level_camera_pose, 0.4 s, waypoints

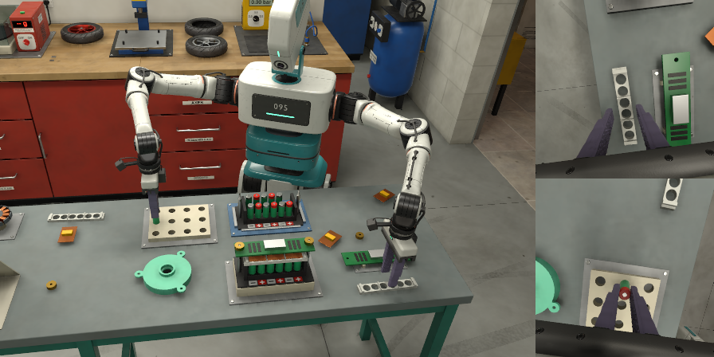R -324 1026 1231, 0 100 0, -15 0 99, 20. L 393 1041 993, 0 100 0, -18 0 98, 44. Base. Camera 1094, 2 58 81, 100 -4 0
R419756558500600500485500599020 L598760498500600500482500598044 B500500500

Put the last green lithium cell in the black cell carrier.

R421743558501600500484500599012
